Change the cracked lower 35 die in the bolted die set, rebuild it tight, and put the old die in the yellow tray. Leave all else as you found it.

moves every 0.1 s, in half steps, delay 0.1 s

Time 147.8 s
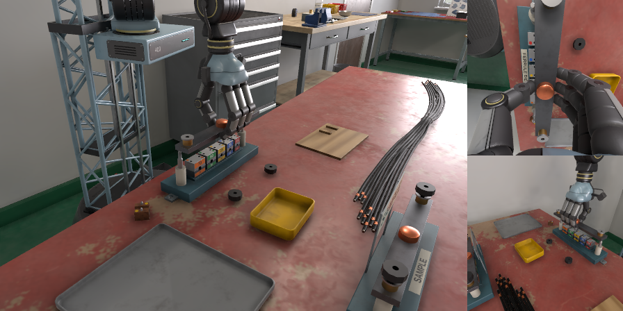C528 R491587453503600497582496443032t500471675i530526678m500526678r470526678e435427502

R483506511
R494516506
R499522504
R501524503
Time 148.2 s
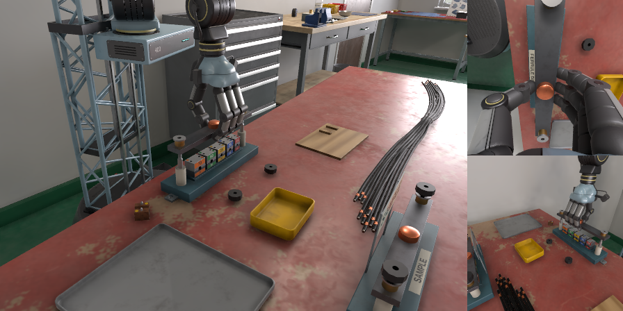C528 R487590456503600497582496443032t500471675i530526678m500526678r470526678e435427502

R500524500
R500524500
R499530502t500520493i500489496m500488496r500488496
R499526502t500507498i500496499m500496499r500496499
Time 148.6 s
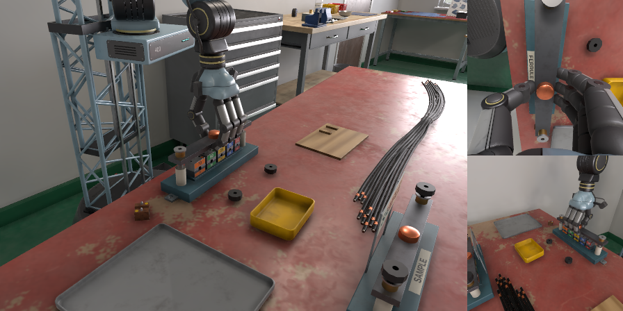C528 R488597456503600497582496443032t500471675i530526678m500526678r470526678e438431498

R501512503t500499500i500501500m500501500r500501500
R501502503498500499500
Rt500501500
Ri500499500m500499500r500499500
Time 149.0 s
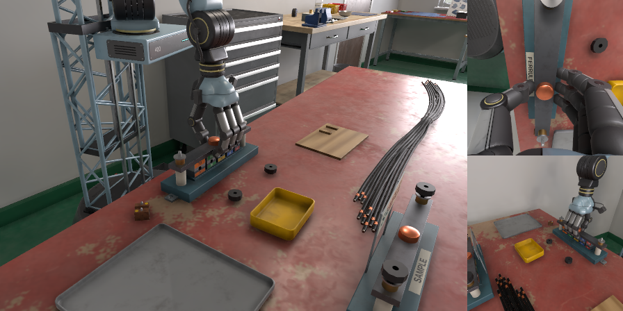C528 R488601456504600497582495443035t500469676i530527678m500528678r470528678e440433497

hold
Rt500501500i500501500m500501500r500501500
Rt500497500i500505500m500505500r500505500
Rt500494500i500508500m500508500r500509500
Rt500492500r500507500
Rt500496500i500503500m500503500r500503500
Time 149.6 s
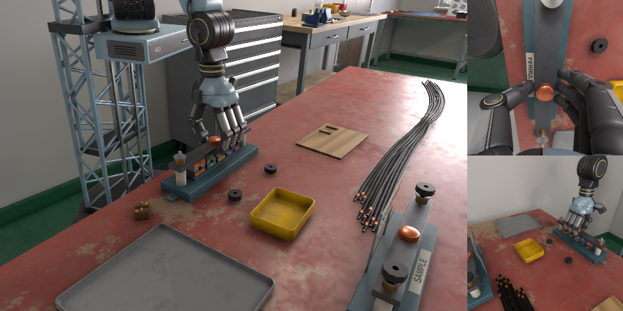C528 R488601456504600497582495443042t500467676i530531678m500531678r470532678e440433497

Rt500499500
R498498499t500499500i500501500m500501500r500500499
R498486499t500499500
R500472500t500499500
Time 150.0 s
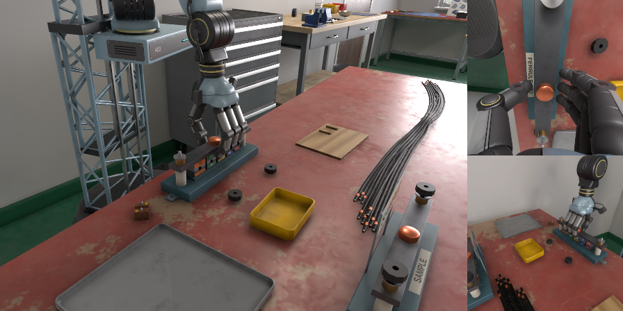C528 R487601456504600497582495443049t500463676i530535678m500535678r470535678e440433497

R506454502500494500500t500500499r500501500
R514440500500484500500t500501500
R533448497502460501500e468490505
R557468497502430501500e475512479
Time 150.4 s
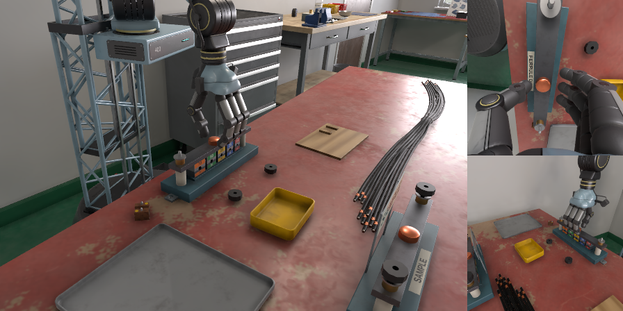C528 R489592456504600497585495448050t500462676i530536678m500536678r470535678e436428501

R578498494502406501500e493536452
R591520495502392501500e507556435
R595540497499388502500e519574424
R593552496499390502500t500499500e526584424
